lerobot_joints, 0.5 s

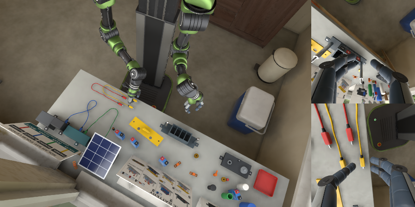R joints -54 -13 109 -35 -76 -111, 329 20 799, 1 7 -100, -98 19 0, 33, tips 0 -26 145, 12 25 146, -12 25 146. L joints 20 -18 135 -46 -105 -92, 322 400 941, 21 16 -97, -49 87 3, 34, tips 0 26 146, 12 -25 147, -12 -25 147. Torso joints 657. Base. Camera 842 241 2175, -36 -5 -93, -33 94 8
{"right_j1.pos": -53.6, "right_j2.pos": -13.0, "right_j3.pos": 108.9, "right_j4.pos": -35.1, "right_j5.pos": -75.9, "right_j6.pos": -111.4, "right_grip.pos": 27, "right_thumb_x.pos": 0.0, "right_thumb_y.pos": -25.8, "right_thumb_z.pos": 145.3, "right_index_x.pos": 11.5, "right_index_y.pos": 24.8, "right_index_z.pos": 146.4, "right_middle_x.pos": -11.5, "right_middle_y.pos": 24.6, "right_middle_z.pos": 146.4, "left_j1.pos": 19.7, "left_j2.pos": -17.8, "left_j3.pos": 135.2, "left_j4.pos": -45.6, "left_j5.pos": -104.8, "left_j6.pos": -92.4, "left_grip.pos": 27, "left_thumb_x.pos": 0.0, "left_thumb_y.pos": 26.0, "left_thumb_z.pos": 145.8, "left_index_x.pos": 11.5, "left_index_y.pos": -24.9, "left_index_z.pos": 146.7, "left_middle_x.pos": -11.5, "left_middle_y.pos": -24.9, "left_middle_z.pos": 146.7, "t1.pos": 656.8, "forward.pos": 0.0, "left.pos": 0.0, "turn_left.pos": 0.0}

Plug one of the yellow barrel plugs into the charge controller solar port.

{"right_j1.pos": -52.9, "right_j2.pos": -13.1, "right_j3.pos": 106.2, "right_j4.pos": -34.7, "right_j5.pos": -72.0, "right_j6.pos": -111.6, "right_grip.pos": 21, "right_thumb_x.pos": 0.0, "right_thumb_y.pos": -23.0, "right_thumb_z.pos": 145.3, "right_index_x.pos": 11.5, "right_index_y.pos": 22.0, "right_index_z.pos": 146.4, "right_middle_x.pos": -11.5, "right_middle_y.pos": 21.4, "right_middle_z.pos": 146.4, "left_j1.pos": 19.7, "left_j2.pos": -17.8, "left_j3.pos": 135.2, "left_j4.pos": -45.6, "left_j5.pos": -104.8, "left_j6.pos": -92.3, "left_grip.pos": 27, "left_thumb_x.pos": 0.0, "left_thumb_y.pos": 26.3, "left_thumb_z.pos": 145.8, "left_index_x.pos": 11.5, "left_index_y.pos": -25.3, "left_index_z.pos": 146.8, "left_middle_x.pos": -11.5, "left_middle_y.pos": -25.3, "left_middle_z.pos": 146.8, "t1.pos": 656.7, "forward.pos": 0.0, "left.pos": 0.0, "turn_left.pos": 0.0}
